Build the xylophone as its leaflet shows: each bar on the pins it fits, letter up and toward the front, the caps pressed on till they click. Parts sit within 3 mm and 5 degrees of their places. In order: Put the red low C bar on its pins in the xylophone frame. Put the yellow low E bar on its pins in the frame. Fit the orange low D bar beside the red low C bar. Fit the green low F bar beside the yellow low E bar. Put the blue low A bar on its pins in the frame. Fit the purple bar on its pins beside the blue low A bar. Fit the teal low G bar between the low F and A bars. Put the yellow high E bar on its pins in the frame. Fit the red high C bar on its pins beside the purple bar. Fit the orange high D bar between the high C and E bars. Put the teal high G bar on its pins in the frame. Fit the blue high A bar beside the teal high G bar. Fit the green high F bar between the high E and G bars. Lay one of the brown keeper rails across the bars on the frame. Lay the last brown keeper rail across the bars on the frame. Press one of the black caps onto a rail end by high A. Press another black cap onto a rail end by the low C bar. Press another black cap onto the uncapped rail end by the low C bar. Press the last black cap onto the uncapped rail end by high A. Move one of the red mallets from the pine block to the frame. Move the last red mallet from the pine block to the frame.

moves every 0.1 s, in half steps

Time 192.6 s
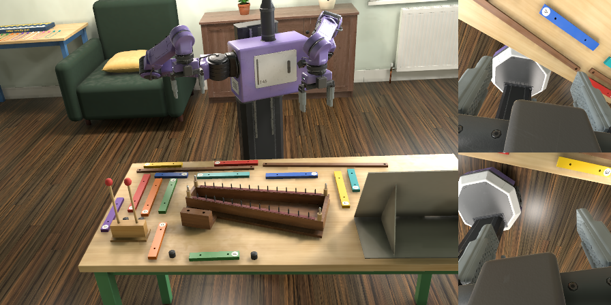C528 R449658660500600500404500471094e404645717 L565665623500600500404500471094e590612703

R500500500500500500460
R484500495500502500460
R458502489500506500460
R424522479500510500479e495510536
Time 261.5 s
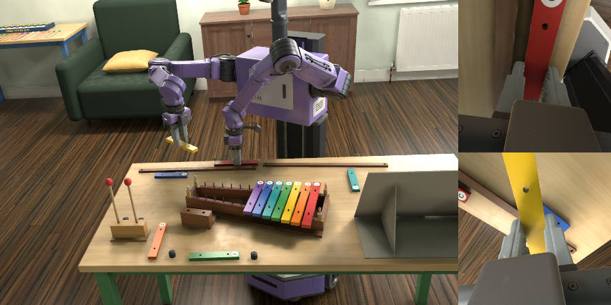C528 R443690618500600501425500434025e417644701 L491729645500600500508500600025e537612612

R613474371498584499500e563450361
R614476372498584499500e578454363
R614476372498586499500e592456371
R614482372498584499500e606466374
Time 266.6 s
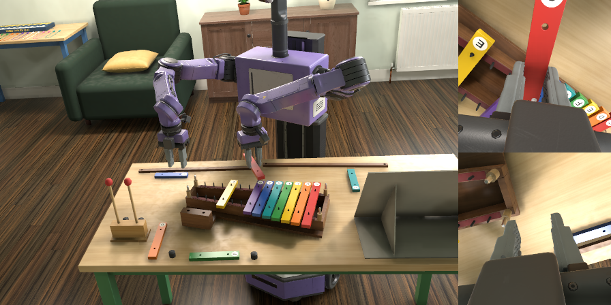C528 R440696591500600500405500531038e431637674 L506701589500600501598500519025e585622580

L449492366498584499500e467556478
L450524376497576501500
R500500500 L463552409497556501500
L479564446499534502500
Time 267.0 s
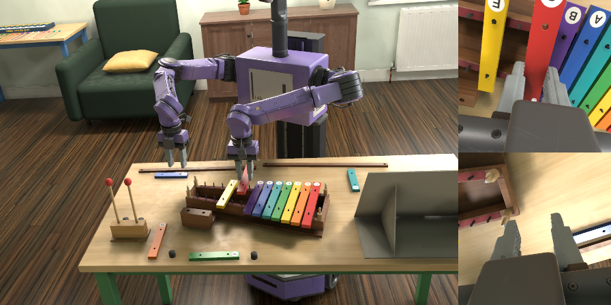C528 R440697590500600500405500531038e431637674 L498703569501600500597499476025e579631577

L490550478499516502500
hold
hold
hold
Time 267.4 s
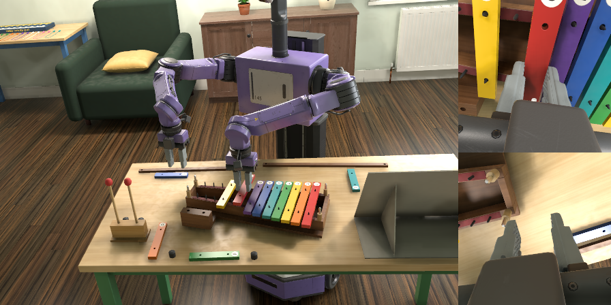C528 R440696591500600500405500531038e431637674 L496709566500600500595500469025e577635576

L500500500
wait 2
L503500499
L503506499
L503516499
L503526499
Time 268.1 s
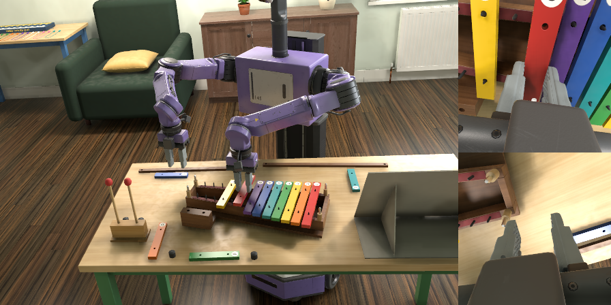C528 R440696591500600500405500531038e431637674 L497710566500600500595500469025e578635576

L502532501
L500528500
hold
hold
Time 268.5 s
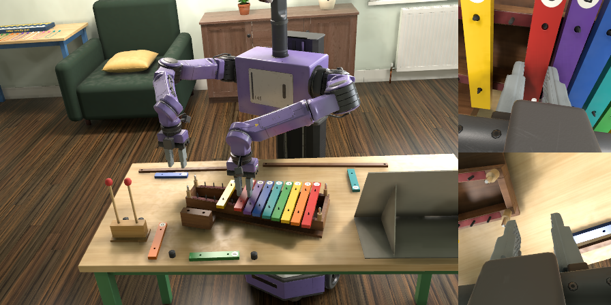C528 R440696590500600500405500531038e431637674 L497715566500600500595500469025e577637575

hold
hold
L502500501500500500513
hold
hold
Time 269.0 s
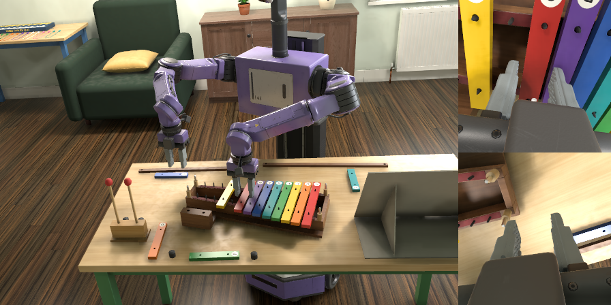C528 R440696590500600500405500531038e431637674 L497715566500600500595500469038e577637575

hold
L500486500
L498460499e505486503
L498438499e504478505
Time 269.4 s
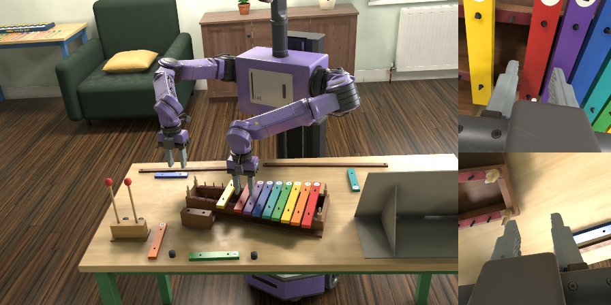C528 R440696590500600500405500531038e431637674 L497712566500600500595500469038e577636575

L499428502e508472507
L501442503e506476506
L501464503
L500486500
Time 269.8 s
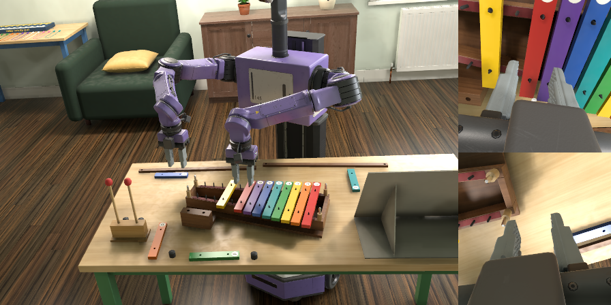C528 R440696591500600500405500531038e431637674 L497703566500600500595500469038e579632576

hold
hold
hold
hold
B500500506
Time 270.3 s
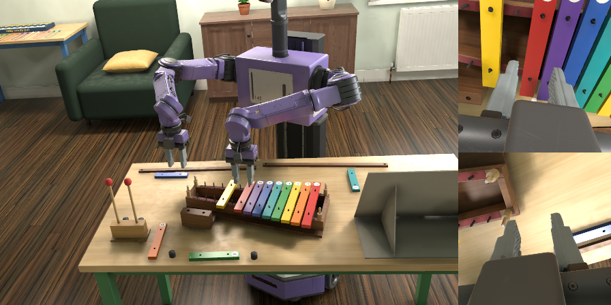C528 R440696590500600500405500531038e431637674 L497703566500600500595500469038e579632576

B501500516
B503500529
R504500498 L504500498 B504500541
B505500552
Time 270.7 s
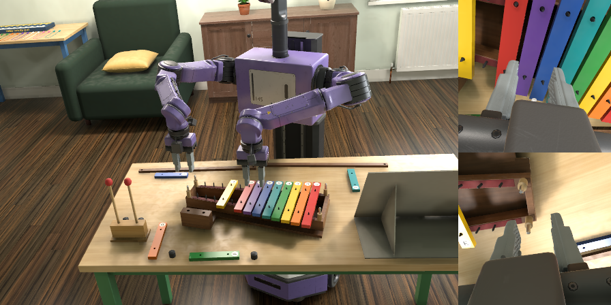C528 R449696580500600500402500522038e432637665 L508703561500600500598500478038e587632578

R504500498 B505500561
L504498500 B506500568
R503498499 B506500574
B507501579
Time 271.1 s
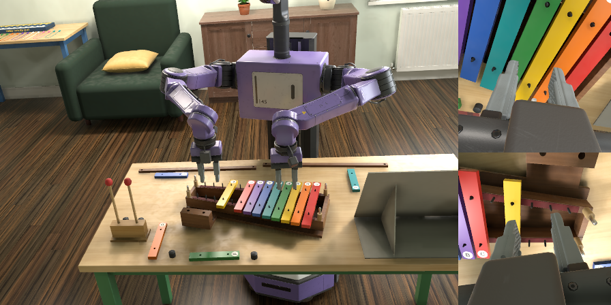C528 R473696561500600500400500502038e439637641 L535702554500600500600500498038e607632586

B507501582
B508501582
B507501581
B507500578
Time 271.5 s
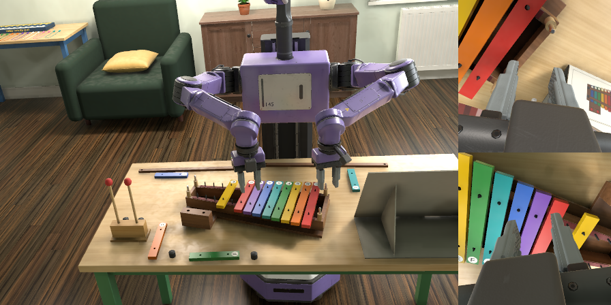C528 R506696544500600501402500479038e454637615 L567702552500600500598500521038e630632600

B506500573
B506500566
B505500558
B505500548
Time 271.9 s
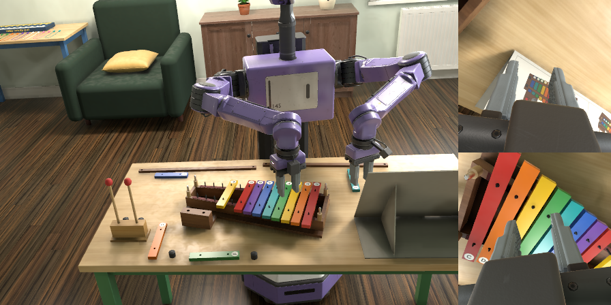C528 R533696537500600500408500461038e470637596 L592702556500600500592500539038e646632616

R497500501 L497500501 B504500537
B502500525
R496500500 L496500500 B501500513
R495500501 L496498500
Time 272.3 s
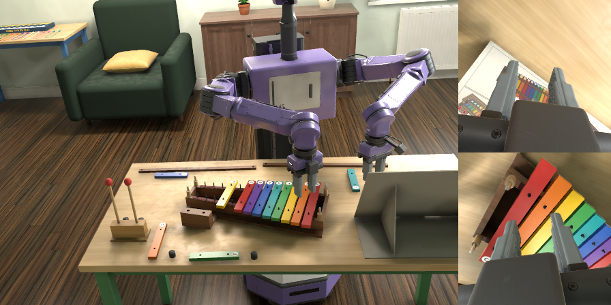C528 R543696536500600500410500455038e478637589 L600702559500600500590500545038e651632623

hold
hold
hold
hold
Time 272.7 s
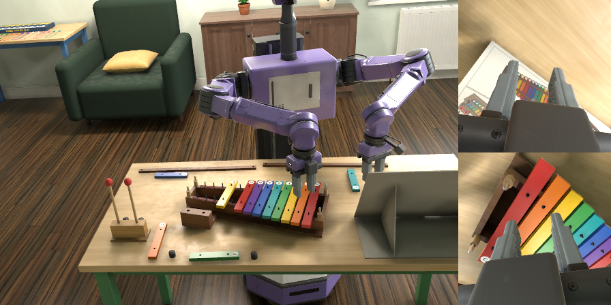C528 R542697536500600500410500456038e477637589 L600702558500600500590500544038e651632623

R473482507500506500505
R441468514500514500500
R396472523500524500500e401478530
R365490532500530500500e375488543
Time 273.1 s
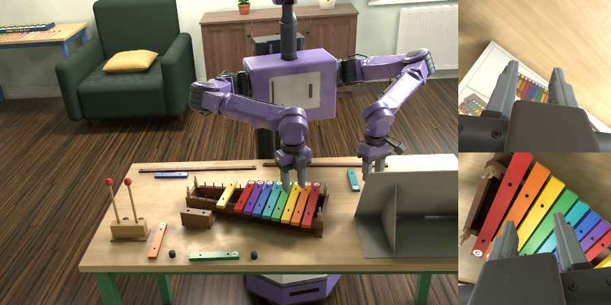C528 R532693538500600500407500463043e470634591 L600702558500600500590500544038e651632623

R342508537500534500500e361502555
R333518539500536500500e361510567
R332522534502536501500e370520575
R332524526502536501500e385526578
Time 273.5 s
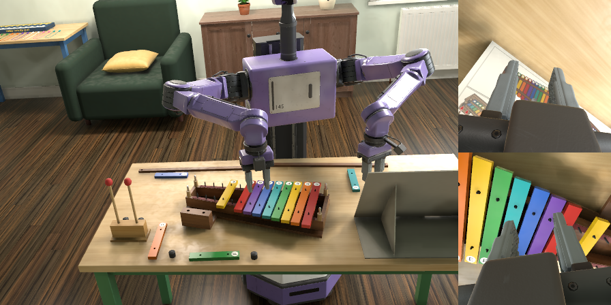C528 R504695544500600499402500483043e447635602 L600702558500600500590500544038e651632623

R330524514502532501500e403530575
R328526501502528501500e418532573
R330526486502522501500e436534562
R330526474502518501500
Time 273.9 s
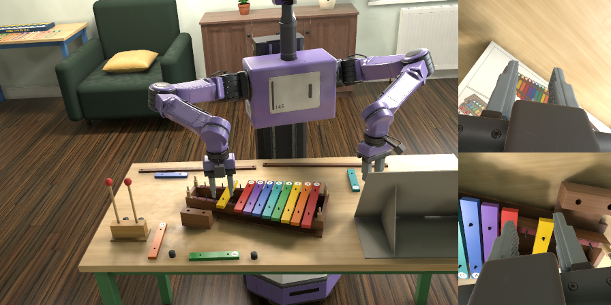C528 R477700544501600500400501498043e432641614 L600702558500600500590500544038e651632623

R334524458502514501500
R336524448499512502500
R341530439499508502500
R343538436499506502500
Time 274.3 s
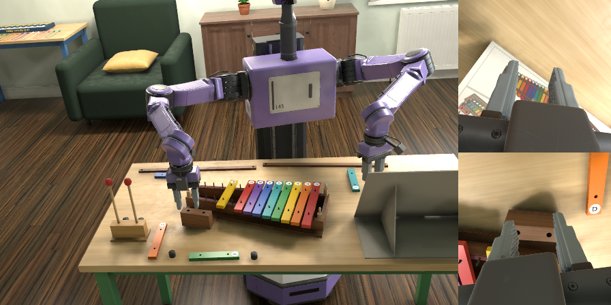C528 R450704536501600500400501504043e428644617 L600702558500600500590500544038e651632623

R351552434499504502500e526524464
R363568438499504502500
R397582454
R434582470
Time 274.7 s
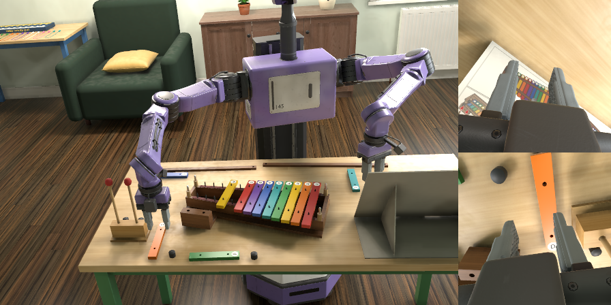C528 R429715527501600501400501506043e434648610 L600702558500600500590500544038e651632623

R467560485
hold
R498510496
hold
hold
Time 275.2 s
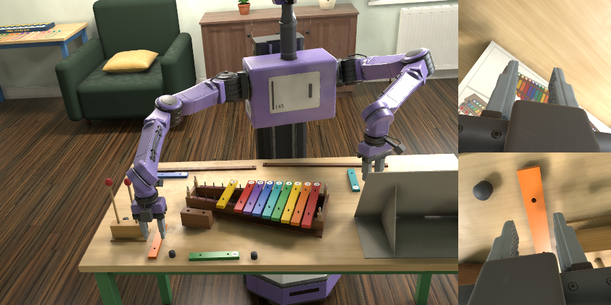C528 R426721525500600500400500506043e436651607 L600702558500600500590500544038e651632623

hold
hold
hold
R503498499
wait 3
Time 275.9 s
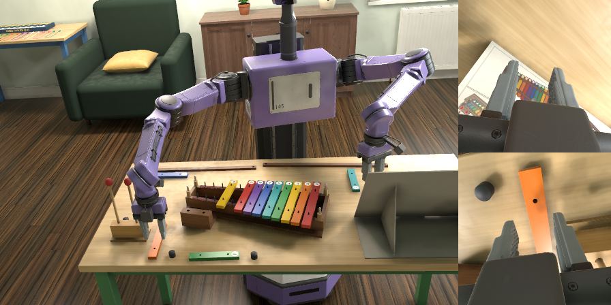C528 R426721525500600500400500506043e436651607 L600702558500600500590500544038e651632623

hold
R496518502500502500500
R494536503
R494548503
R496548502
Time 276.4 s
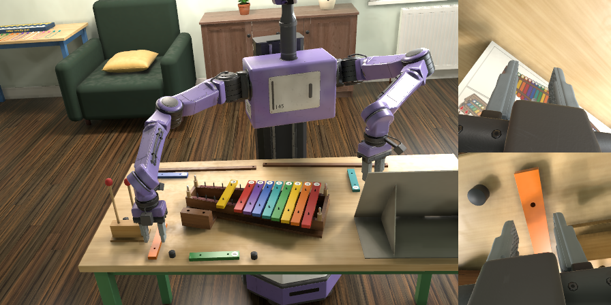C528 R426725526500600500400500507043e437653607 L600702558500600500590500544038e651632623

R499532502
R499518502499500502474
R500504500
hold
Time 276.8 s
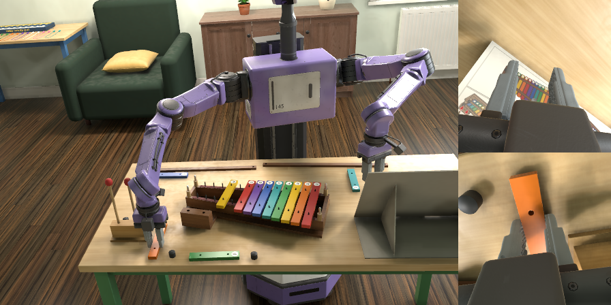C528 R425729526500600500400500507025e437654607 L600702558500600500590500544038e651632623

hold
R500494500 L499502502500496500505
R503466499 L498506515500474500500
R509432501 L496512530500448500500
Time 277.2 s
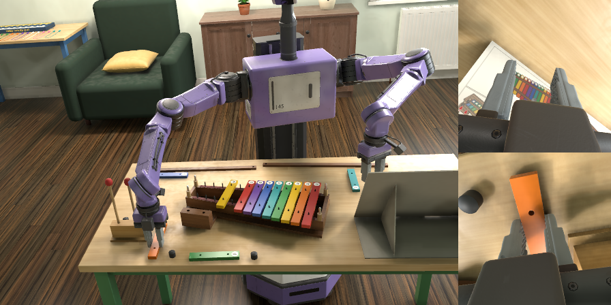C528 R425728526500600500400500507025e437654607 L599703559500600500588500547043e651632623

R536398502500504500500e483466518 L497518545500426500500
R566384506500506500500 L497520552500414500500
R605398506500508500500 L496522554500410500500e511476520
R632424508501510498500 L496522554500408500500e508474521
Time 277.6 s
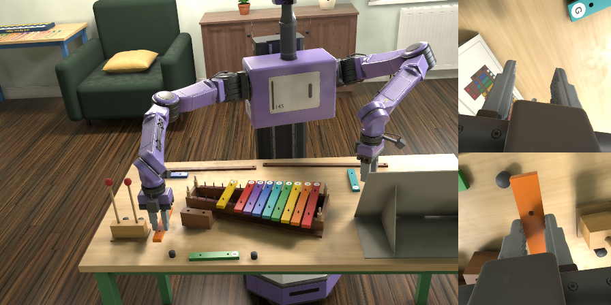C528 R434711526499600499401500510025e434647610 L599706566500600500558500581043e653627626

R652454517503512499500 L495522553500406500500e507476520
R657472529503514499490 L495522553500406500500
R652480552501516498500 L496522554500406500500
R643484577501516498500 L496522554502406501500
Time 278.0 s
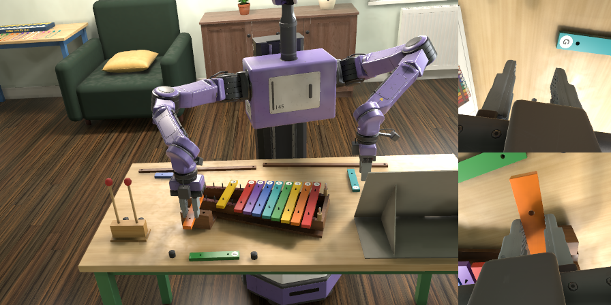C528 R459705530499600499402499517025e434643610 L598710575500600499508500600043e653623630

R628484603501516498500 L495522555502406501500e495468516
R611488623501514498500e468494539 L494522554502406501500e492470514
R595496635503514499500e465502544 L495524555500408500500e489468515
R583510635503512499500 L494522554500408500500e483464513
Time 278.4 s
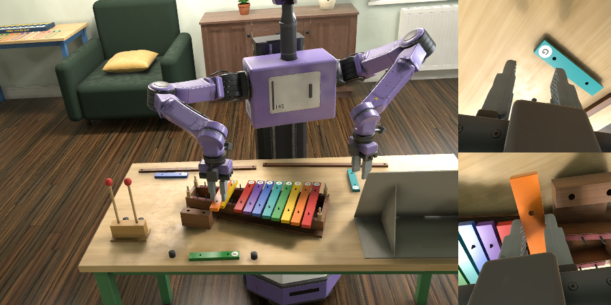C528 R478703548499600498403500526025e430641616 L597714584500600500456500590043e652617632

R564530612503510499500 L494522554500408500500e479462513
R546544580503508499500 L495522553500406500500e475462511
R526538543 L496524554500406500500e471462511
R511524520 L496522551500408500500e467462509
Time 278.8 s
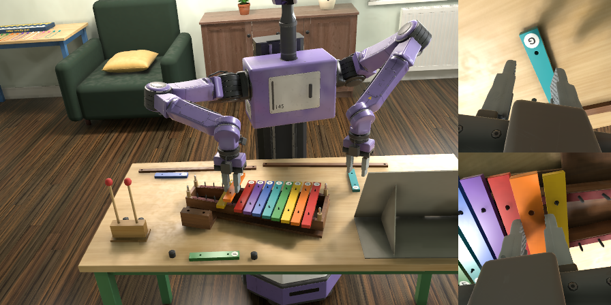C528 R487708563499600499405499531025e427643620 L596717593500600499416500554043e648611634

R505508507501500498500 L497520549502414501500
L498518543502424501500
L499512530500448500500
hold
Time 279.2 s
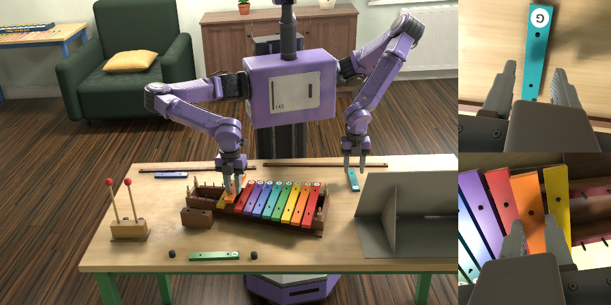C528 R488709564500600500405500531025e427643620 L596721600500600500401500512043e642605635

hold
L499500502
hold
hold
R500502500 L499516497
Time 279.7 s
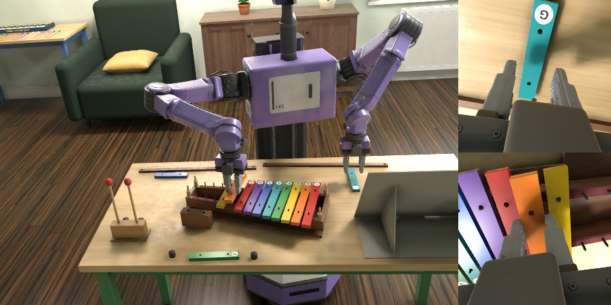C528 R488709564500600500405500531025e427643620 L596721601500600500400500509043e641604636

R499508502 L499534497
R499526502 L499548497502500501500
R499540502 L501546498e490524469
R500534500 L500532500e496520479
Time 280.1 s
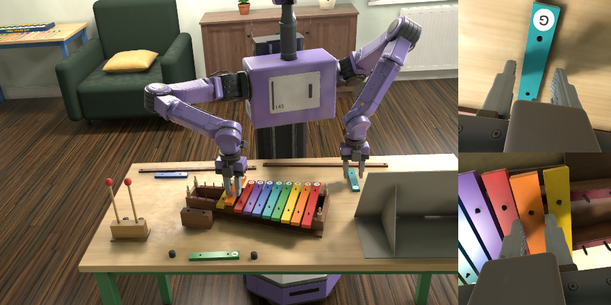C528 R488712564500600500405500531025e427644620 L596727601500600500400500509043e639607631

R500520500
hold
hold
hold
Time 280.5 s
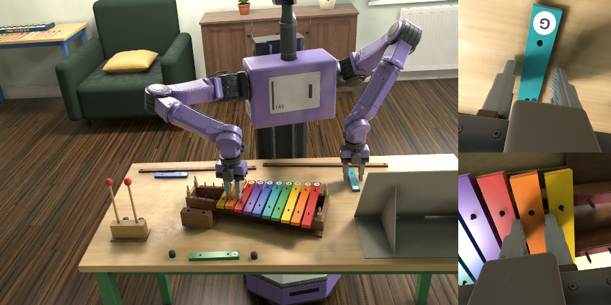C528 R488715564500600500405500531025e427644620 L596729601500600500400500509043e639608630

L500500500500502500474
hold
R500498500
hold
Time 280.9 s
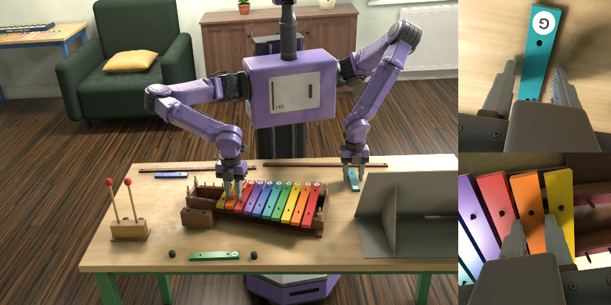C528 R488715564500600500405500531025e427644620 L596729601500600500400500510043e639608630

hold
hold
hold
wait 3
R500500500500502500513
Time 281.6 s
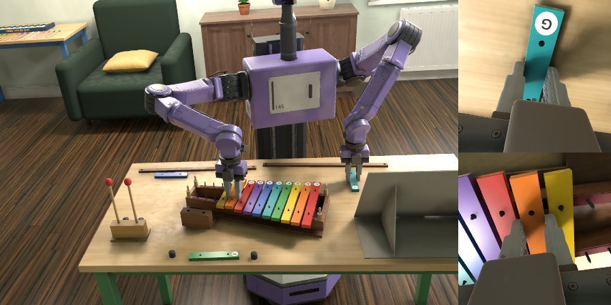C528 R488715564500600500405500531025e427644620 L596729601500600500400500510025e639608630

hold
hold
hold
R505478499 L502480501
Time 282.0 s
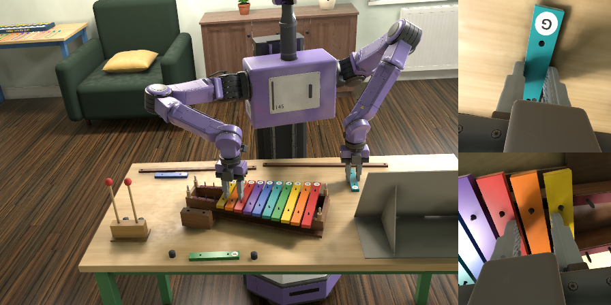C528 R488715564500600500405500531038e427644620 L596729601500600500400500510025e639608630

R514440496 L502442501
R524406495 L500396500e534460569
R532392493501500498500 L500358500e541452592
R532410493 L501350503500500500500e539456595
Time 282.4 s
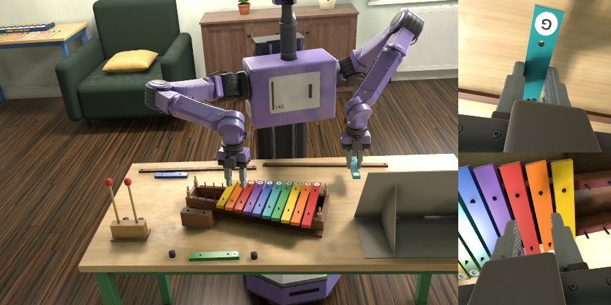C528 R491701563500600500405500531038e428640619 L596712600500600500400500509025e643603639

R522446494 L499364502e529464584
L499400502e518478559
L498444499501500498500
L500476500
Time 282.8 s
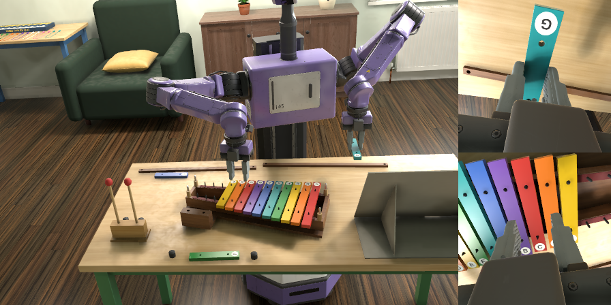C528 R493696562500600500405500532038e430637617 L596697601500600500400500509025e648598651

hold
hold
hold
hold
B500500496
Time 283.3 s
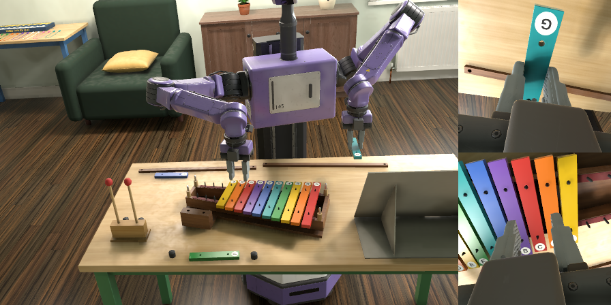C528 R493696562500600500405500531038e430637617 L596696601500600500400500509025e647598651

B501500487
B501500476
R497500501 L498500499 B502500466
B502500457
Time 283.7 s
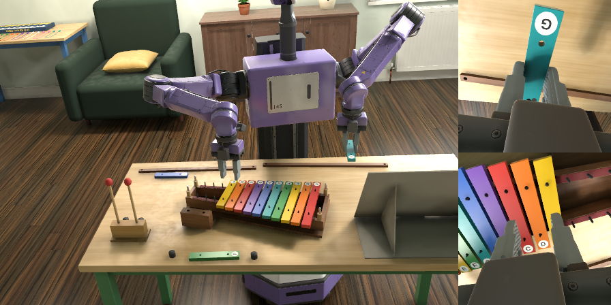C528 R484696566500600500408500538038e426637624 L590696597500600500401500517025e645598645

R496500502 B503500448
L498498499 B503500441
B503500434
B503500428
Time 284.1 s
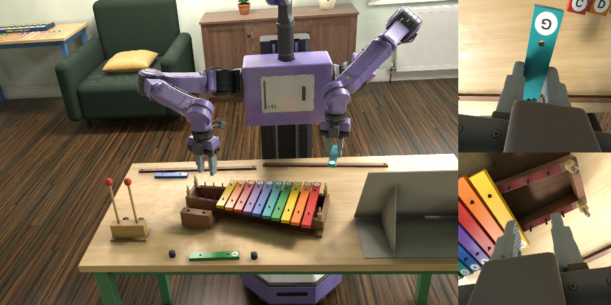C528 R464696577500600500416500554038e417637643 L573696589500600500406500534025e637598627

L497500501 B504500423
R499500502 B504500419
B504500417
B504500415
